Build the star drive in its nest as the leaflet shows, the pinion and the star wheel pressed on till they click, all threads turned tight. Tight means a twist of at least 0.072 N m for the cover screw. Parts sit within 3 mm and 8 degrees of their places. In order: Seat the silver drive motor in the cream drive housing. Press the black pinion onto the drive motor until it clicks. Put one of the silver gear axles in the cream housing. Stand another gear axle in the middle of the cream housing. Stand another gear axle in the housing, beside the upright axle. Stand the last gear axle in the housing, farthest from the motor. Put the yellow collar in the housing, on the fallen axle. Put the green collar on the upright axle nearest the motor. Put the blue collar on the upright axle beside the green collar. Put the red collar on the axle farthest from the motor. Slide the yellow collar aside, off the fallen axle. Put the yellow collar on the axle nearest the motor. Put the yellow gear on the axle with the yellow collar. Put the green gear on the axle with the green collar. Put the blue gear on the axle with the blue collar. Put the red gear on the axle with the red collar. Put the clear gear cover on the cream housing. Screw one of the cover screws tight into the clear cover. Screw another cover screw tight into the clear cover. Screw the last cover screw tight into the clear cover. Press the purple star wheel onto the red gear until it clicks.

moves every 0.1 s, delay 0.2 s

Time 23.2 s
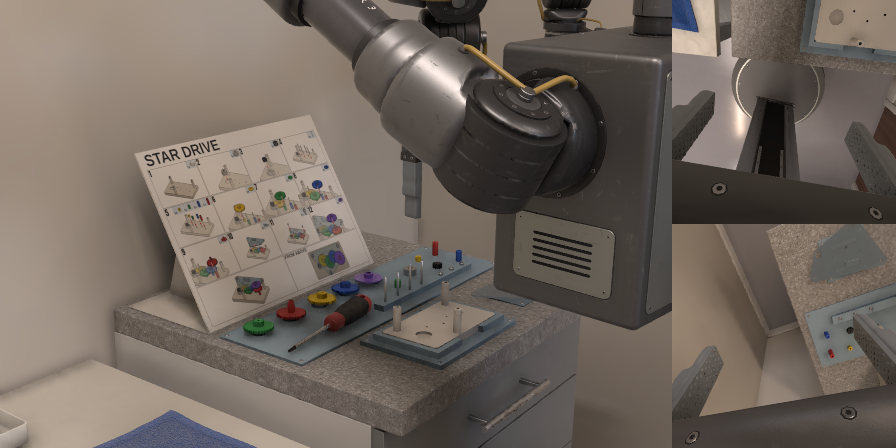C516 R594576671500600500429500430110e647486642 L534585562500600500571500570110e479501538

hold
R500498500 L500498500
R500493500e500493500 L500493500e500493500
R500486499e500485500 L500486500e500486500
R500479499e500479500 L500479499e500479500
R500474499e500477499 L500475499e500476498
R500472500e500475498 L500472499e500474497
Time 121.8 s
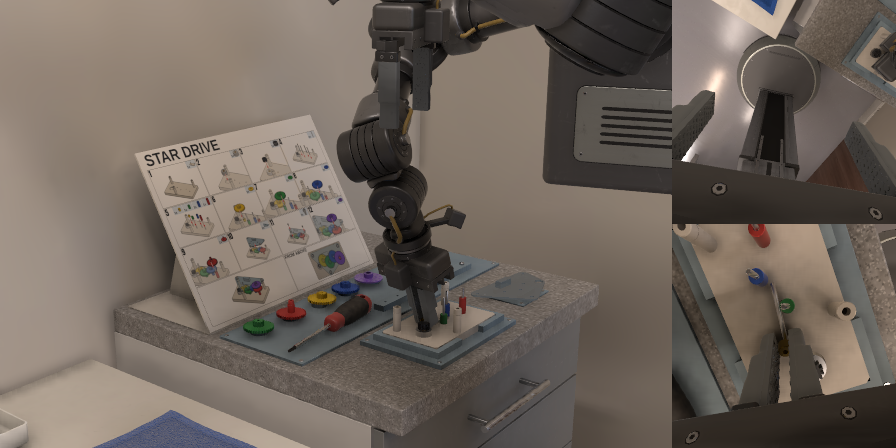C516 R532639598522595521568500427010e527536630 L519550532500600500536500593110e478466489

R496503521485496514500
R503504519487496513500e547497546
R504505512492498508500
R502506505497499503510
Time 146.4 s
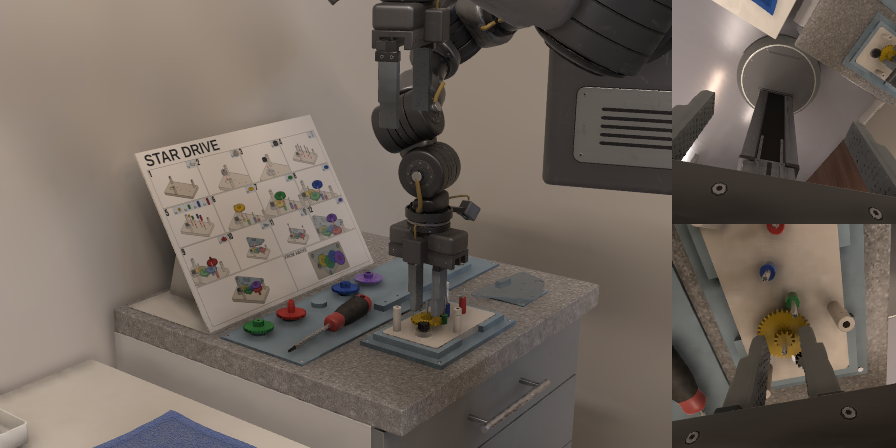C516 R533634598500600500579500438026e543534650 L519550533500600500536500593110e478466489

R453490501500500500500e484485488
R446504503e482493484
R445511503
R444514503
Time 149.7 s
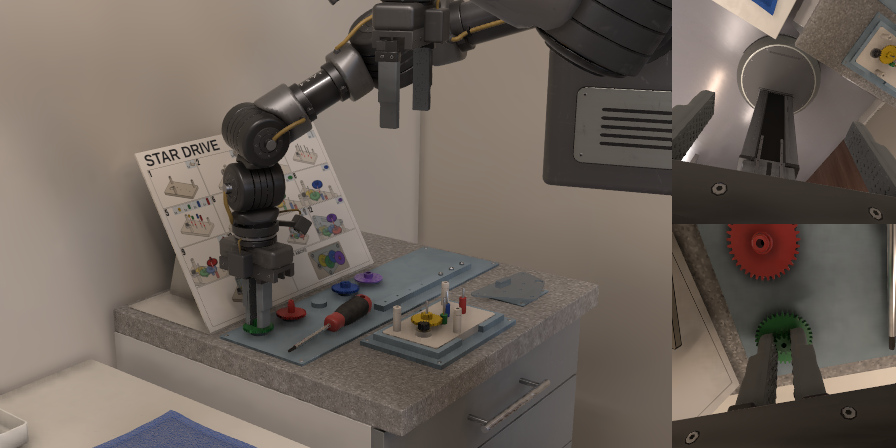C516 R469642601500600500579500438013e519538613 L519550532500600500536500593110e479466489

R532484500
R544486501
R550489501
R553491500e522492536
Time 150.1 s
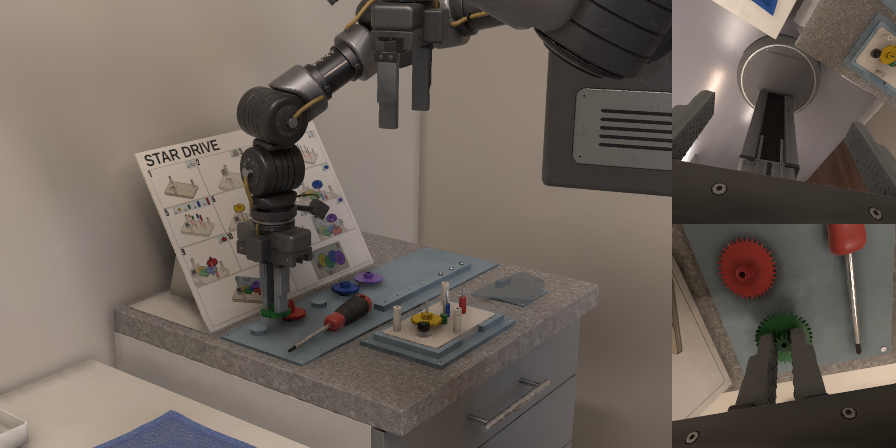C516 R478635601500600500579501438013e521532623 L519550532500600500536500593110e479466488

R552492500e521492531
R553493500
R553493500
R552493500
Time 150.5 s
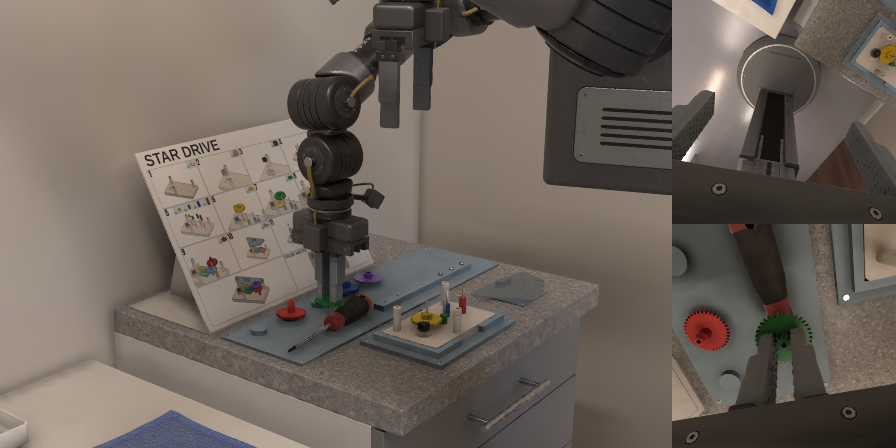C516 R499631601499600500579501438013e531528638 L519550533500600500536500593110e479466488

R552492501
R549493501e517498516
R544494500e514497513
R535495499
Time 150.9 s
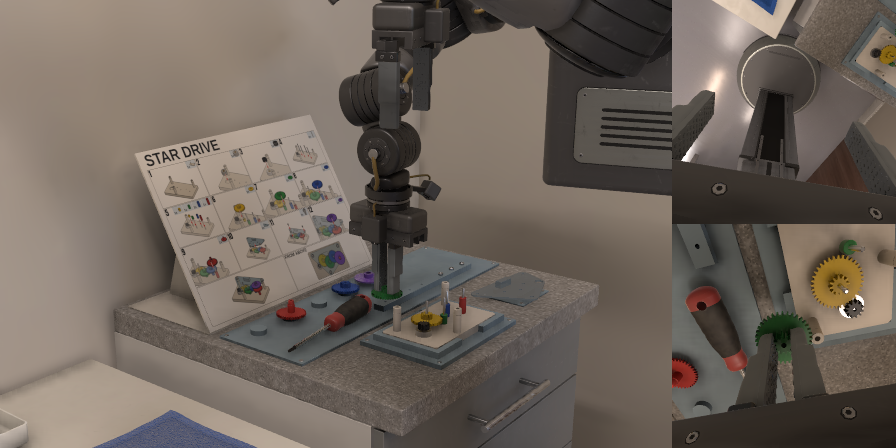C516 R520628601499600500579501438013e540528648 L519550533500600500536500593110e478466488

R523496499
R512499500
hold
hold
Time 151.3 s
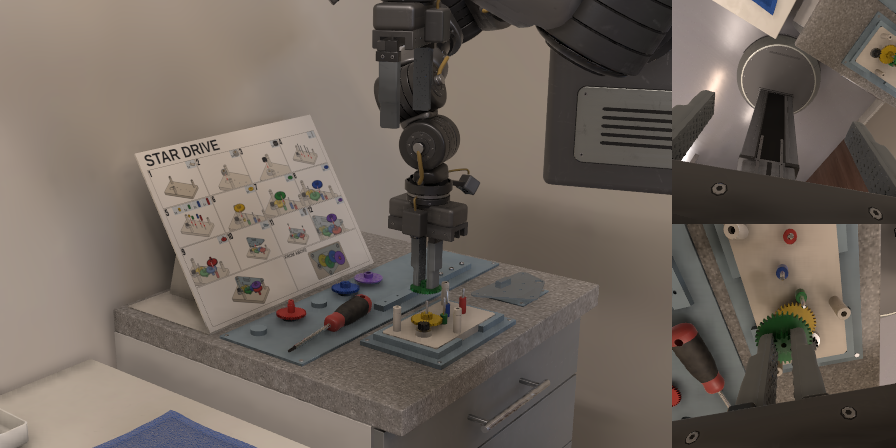C516 R533626601500600500579500438013e545527653 L519550532500600500536500593110e478466489

hold
R506500500
R513501500
R516504500
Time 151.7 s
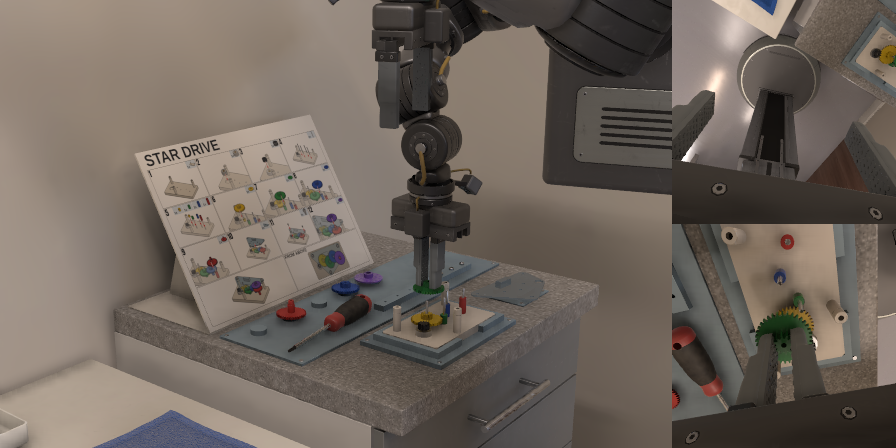C516 R533626601500600500579500438013e545528653 L519550533500600500536500593110e478466489

R513506500
R508507500
R503507500
R500507499
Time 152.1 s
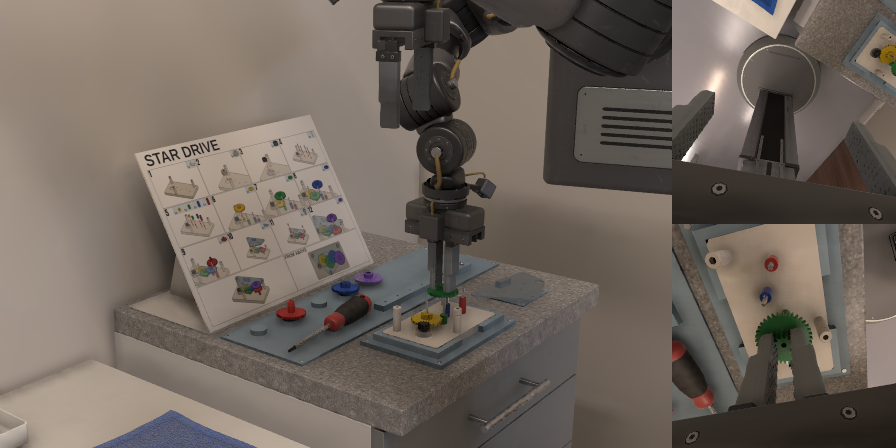C516 R539628601500600500579500438013e547530654 L519550533500600500536500593110e478466489

R499506499
hold
R500501500
hold
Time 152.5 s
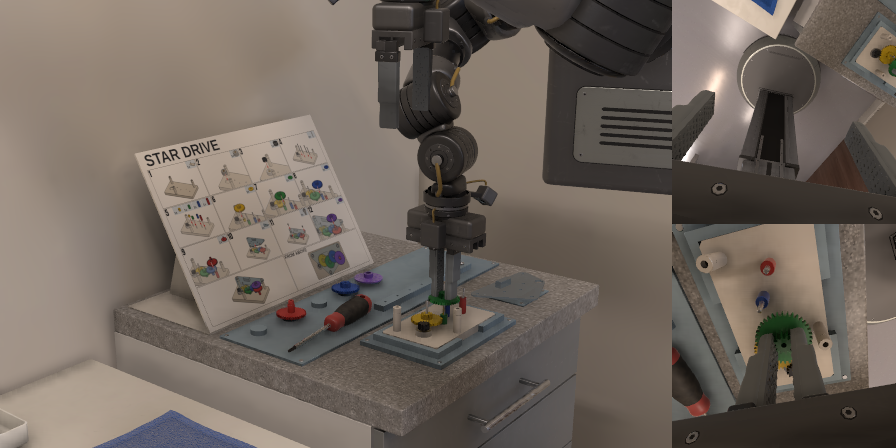C516 R539631601500600500579500438013e548532654 L519550532500600500536500593110e478466489

hold
R500505500
R500511500
R501514500
R500513500500500500510
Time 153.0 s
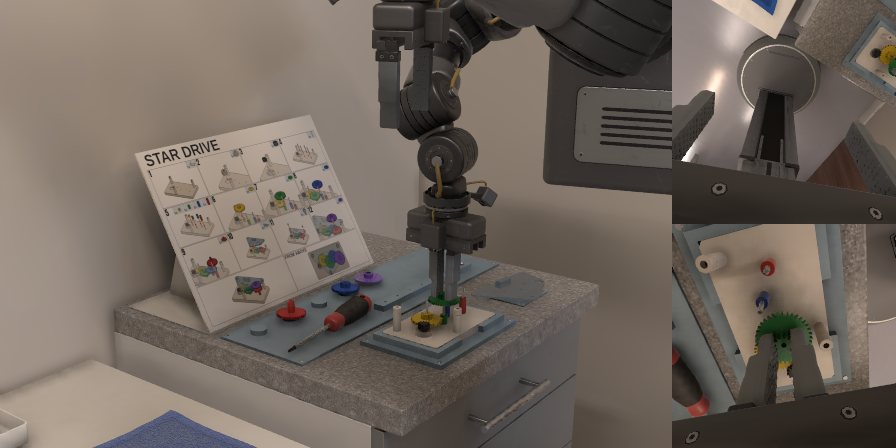C516 R539632601500600500579500438013e548533654 L519550533500600500536500593110e478466489

R500508500500500500508
R500503500
hold
hold
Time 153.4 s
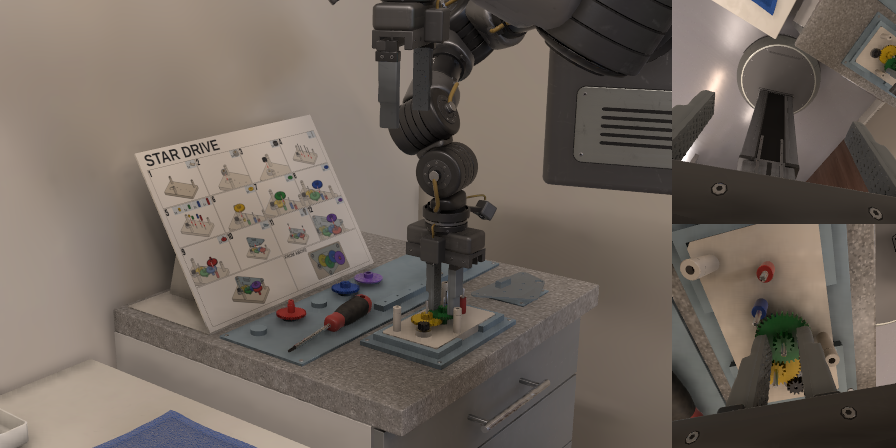C516 R539637601500600500579500438021e549537653 L519550533500600500536500593110e478466489

hold
R500492500500500500505
R499483501
R496472504
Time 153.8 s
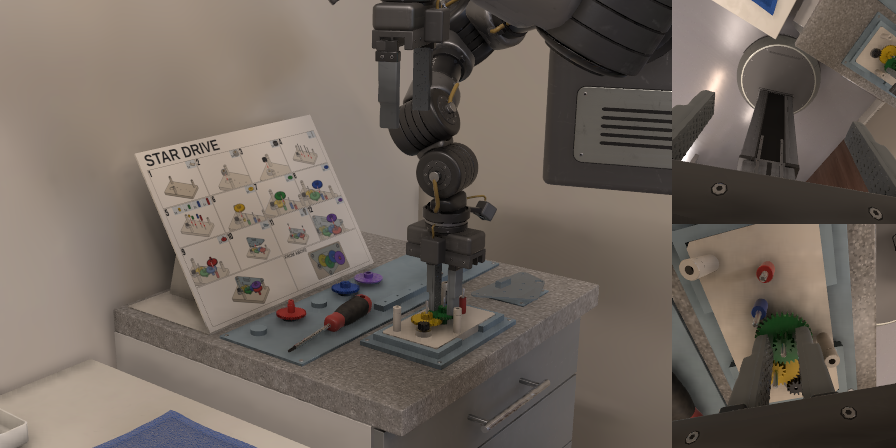C516 R539637601500600500579500438021e549537653 L519550532500600500536500593110e478466489

R492467509e499470507
R482473520e506470511
R472487531e513480513
R467502537e514491511
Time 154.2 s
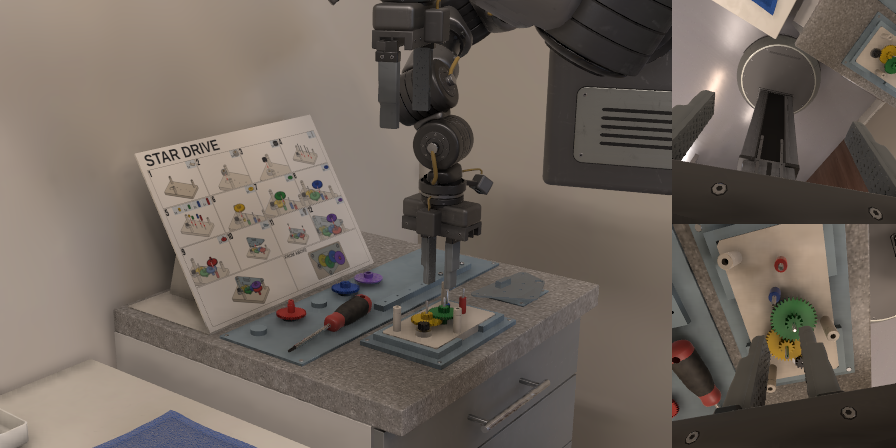C516 R537625604500600500579500438026e549529655 L519550532500600500536500593110e479466489

R467512538e510499507
R467515537e505502503
R467516537e501504500
R466516537e498505498
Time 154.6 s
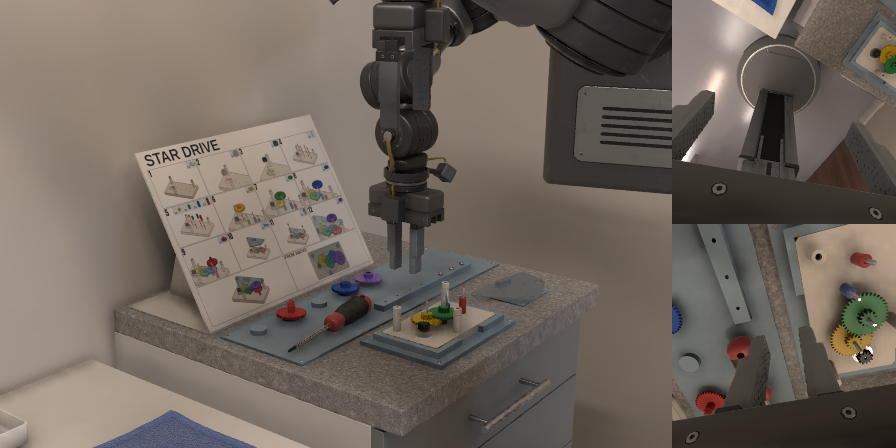C516 R524626618501600500579499438026e553523659 L519550533500600500536500593110e478466489

R467516536e494507495
R470515534e492508493
R472514532e489507491
R478511525
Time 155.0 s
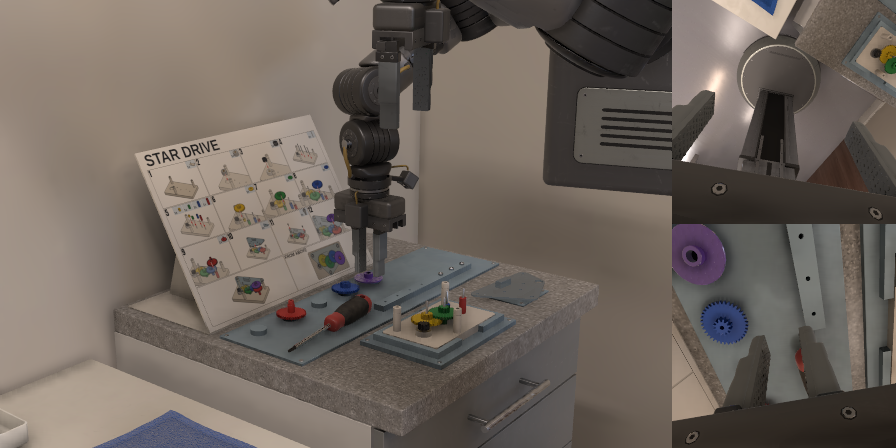C516 R510633634501600500579499438026e553526659 L519550532500600500536500593110e479466489

R485507516
R493503508
hold
hold
